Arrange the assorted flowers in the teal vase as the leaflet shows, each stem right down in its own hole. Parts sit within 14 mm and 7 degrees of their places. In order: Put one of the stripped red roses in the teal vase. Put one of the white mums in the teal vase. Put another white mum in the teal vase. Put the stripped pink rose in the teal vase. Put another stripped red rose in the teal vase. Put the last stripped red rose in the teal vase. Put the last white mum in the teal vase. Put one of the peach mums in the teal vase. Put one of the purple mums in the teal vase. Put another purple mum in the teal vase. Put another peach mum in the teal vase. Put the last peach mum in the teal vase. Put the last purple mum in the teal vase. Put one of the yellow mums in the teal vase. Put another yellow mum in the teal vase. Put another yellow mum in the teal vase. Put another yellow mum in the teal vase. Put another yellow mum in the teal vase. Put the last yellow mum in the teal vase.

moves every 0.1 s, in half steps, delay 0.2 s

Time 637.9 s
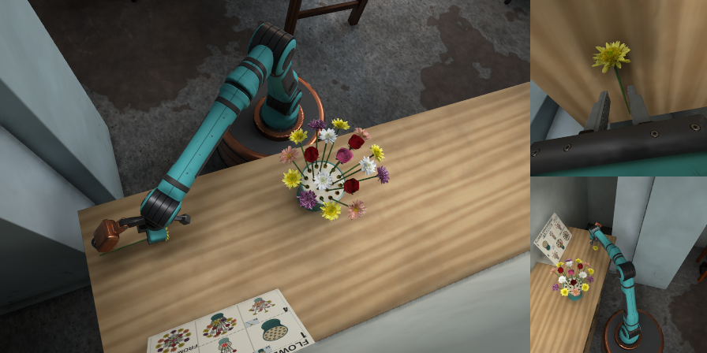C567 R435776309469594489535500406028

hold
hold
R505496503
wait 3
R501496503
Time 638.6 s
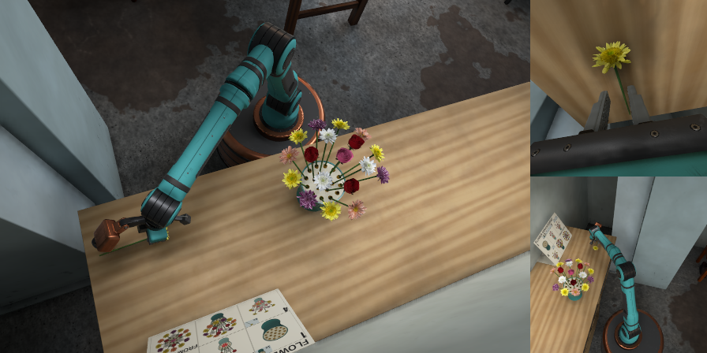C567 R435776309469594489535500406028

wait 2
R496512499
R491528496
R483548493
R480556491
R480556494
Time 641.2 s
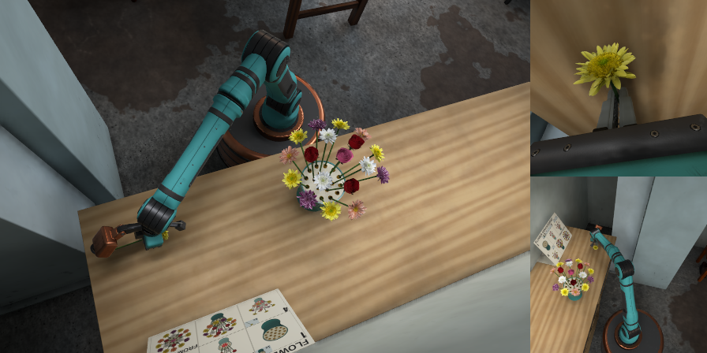C567 R431786307469594488535500406004

R555344502548452521500
R560344501556446524500
R563344500559444527500
R564344498561442525500
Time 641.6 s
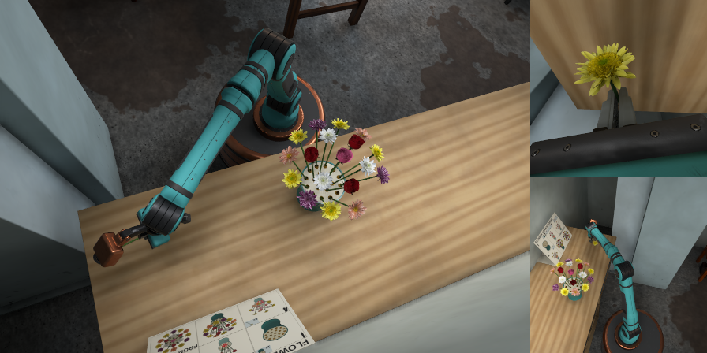C567 R436768307464593497548516414004

R566344499561442525500
R566344497562444526500
R566342497562444526500
R565342494562446526500
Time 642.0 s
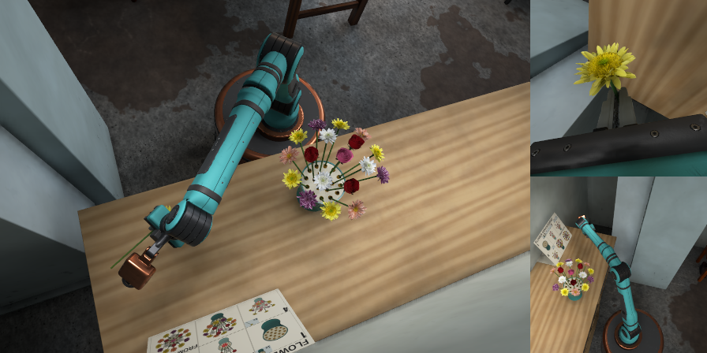C567 R447740306448584514569551449004

R566340492562446526500
R567340491564446527500
R568340489564448527500
R563352490559452524500
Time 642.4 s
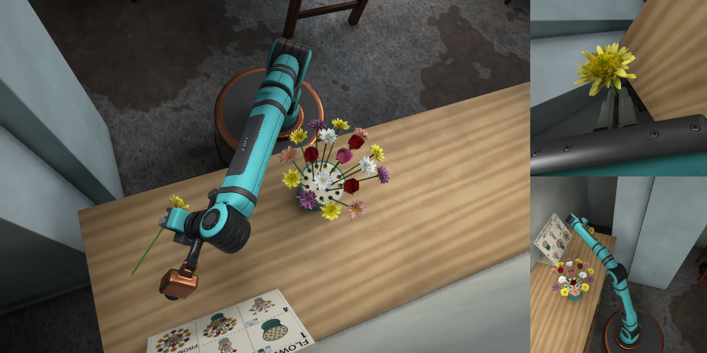C567 R458714305431569521569572493004

R556368490553458522500
R545394492542466517500
R533420494533476513500
R518450498519486508500
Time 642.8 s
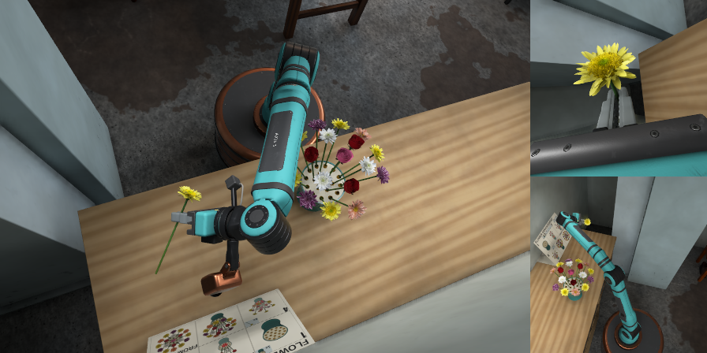C567 R468690302417552520555575536004

R510474500
hold
hold
hold
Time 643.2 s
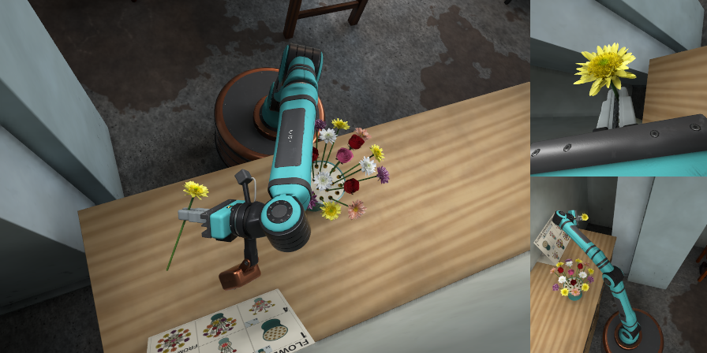C567 R472681301412545517547572552004

hold
B501505500
B503513500
B505523500
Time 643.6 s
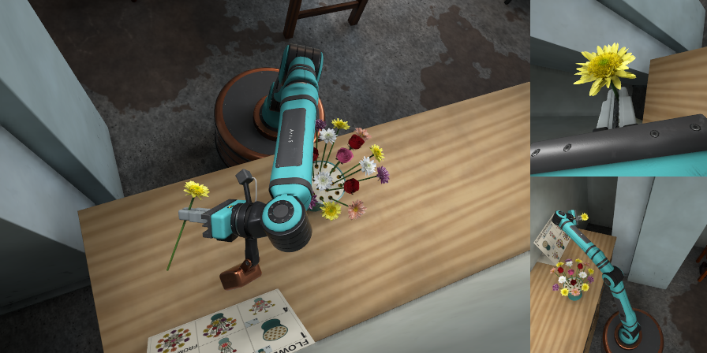C567 R473680301412544517546572553004

B506532500
B508540500
B510547500
R501498503 B511553500
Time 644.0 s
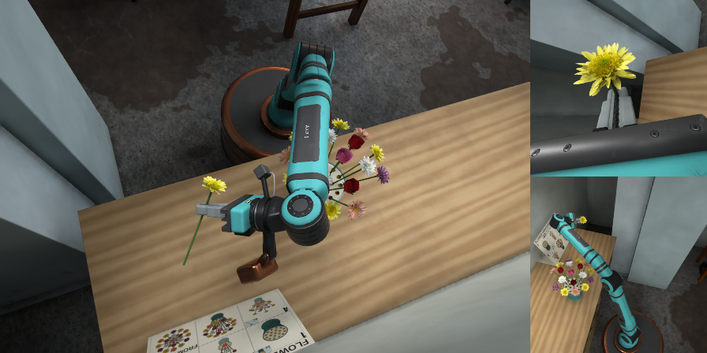C567 R483680305412544517546572553004

B512559501
B513563501
B514566500
B514568500
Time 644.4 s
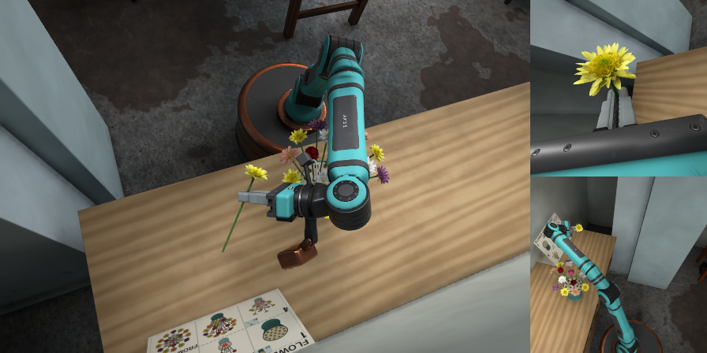C567 R506680314412544517546572553004

B514568500
B514566501
B514563501
B513560500
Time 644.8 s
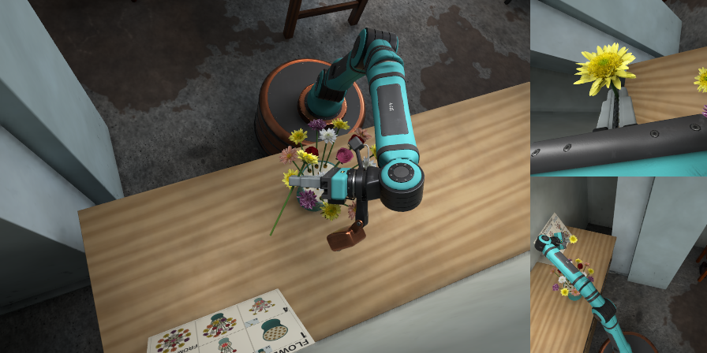C567 R535680324412544517546572553004

B511555500
B510549500
B509541500
B507533500
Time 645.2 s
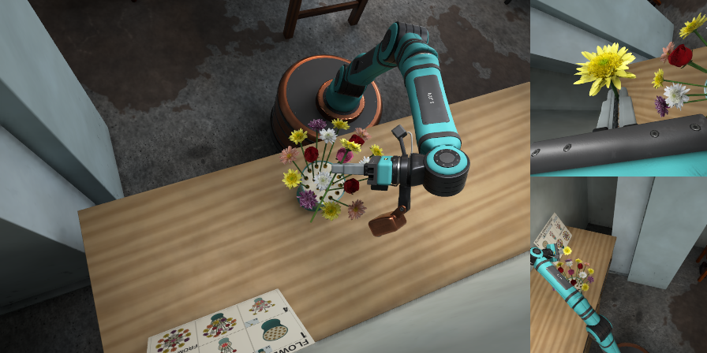C567 R559680333412544517546572553004

B505525501
B503516500
hold
hold
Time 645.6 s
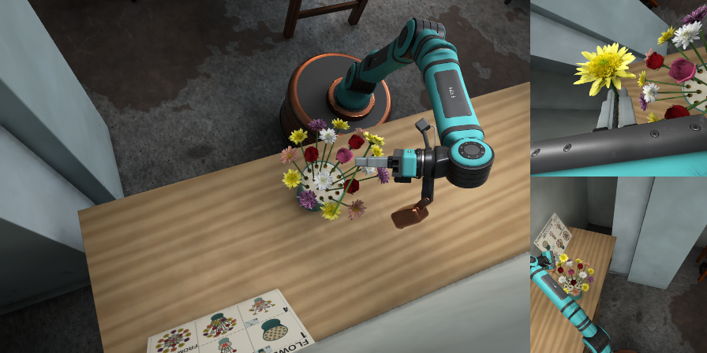C567 R571680337412544517546572553004

hold
hold
hold
hold
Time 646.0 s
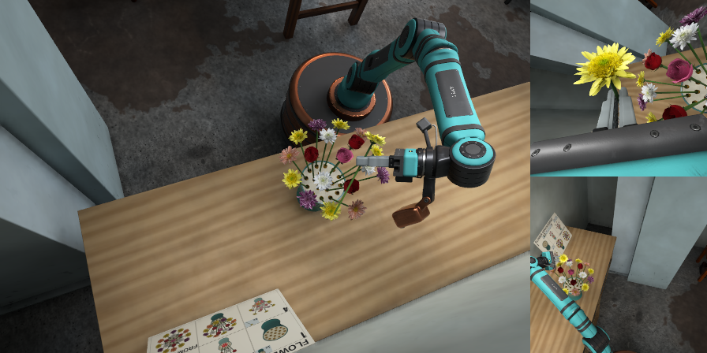C567 R572680338412544517546572553004

hold
R517488497513500499500
R537476489529500501500
R565464480548500501500
R585458472564500503500
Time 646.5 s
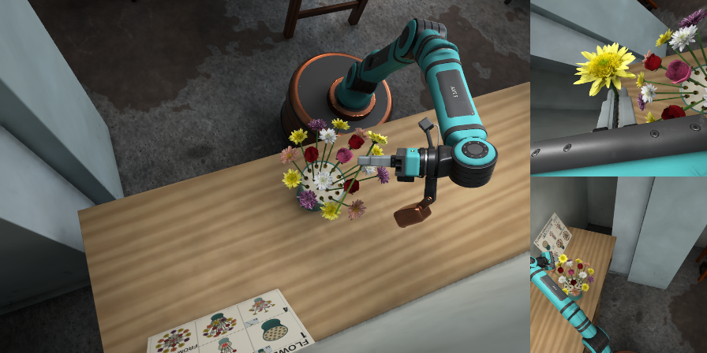C567 R573679338412544518546570555004

R602456476575496501500
R609466480580492500500
R602492493580488500500
R588526503578486500500
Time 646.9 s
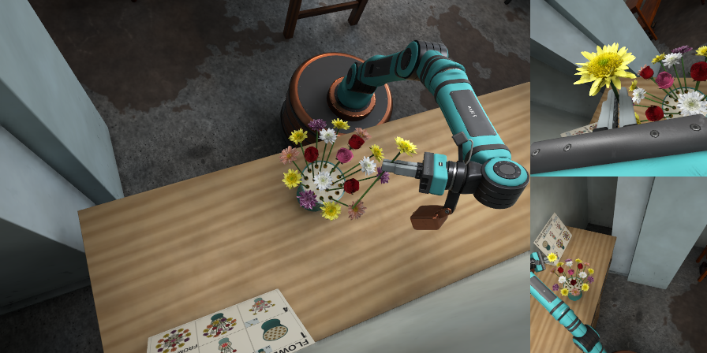C567 R585674333411536529545551574004

R558574504569490502500
R530614499558494504500
R505642493548500509500
R490652493539502510500
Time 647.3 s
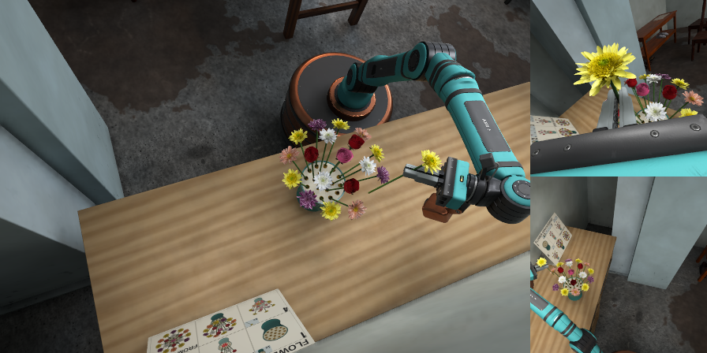C567 R600679332409520535538510592004

R481642499532502510500
R478626504526502508500
R479598510518502505500
R482572512
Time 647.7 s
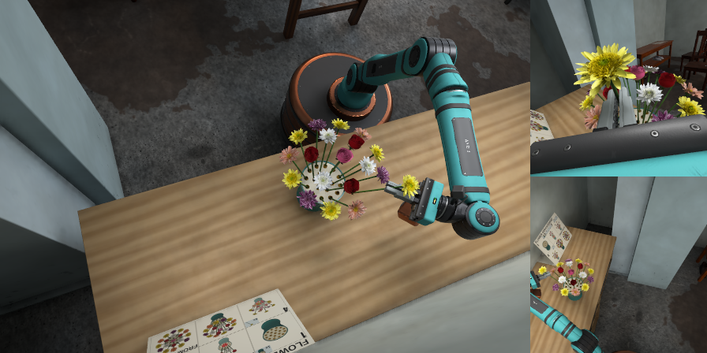C567 R599701331408507539538492592004

R489542512
R494520508
hold
hold
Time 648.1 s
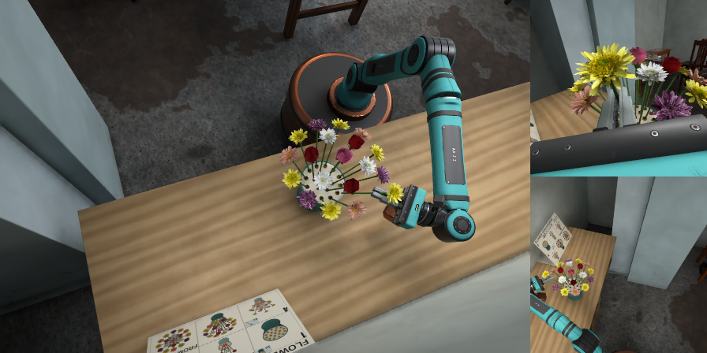C567 R596715332408501540539486591004

hold
hold
R498500506
R495506507
R492516512
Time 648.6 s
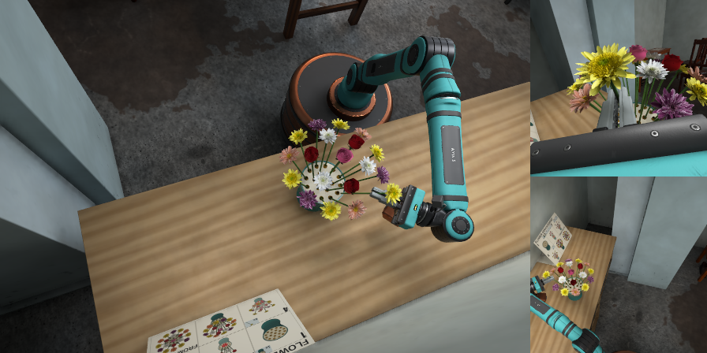C567 R595716332408502540539486591004

R488528514
R483542517
R478554521
R477558523
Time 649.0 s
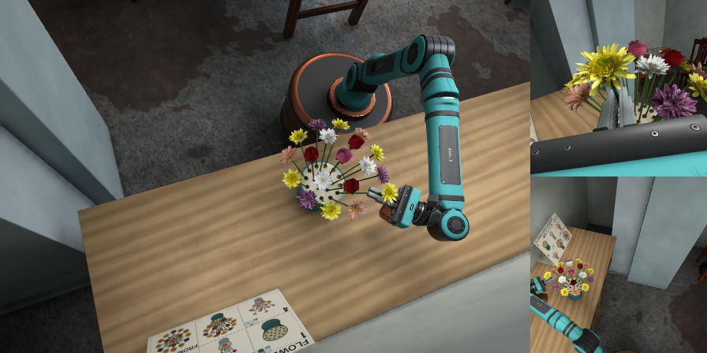C567 R594720333408502540539486591004

R478554521
R483542517
R489528512
hold
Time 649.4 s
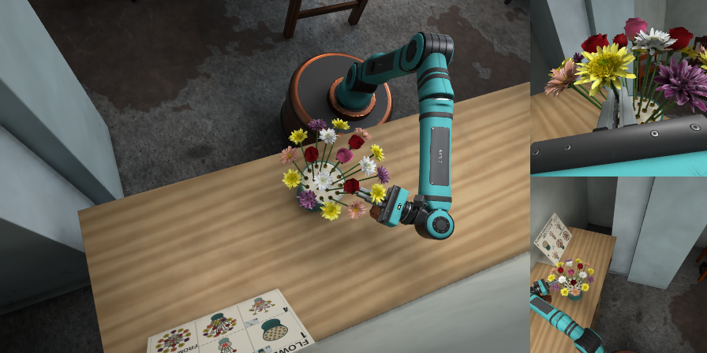C567 R590729336408501540539486591004

hold
R499498504
hold
hold
hold
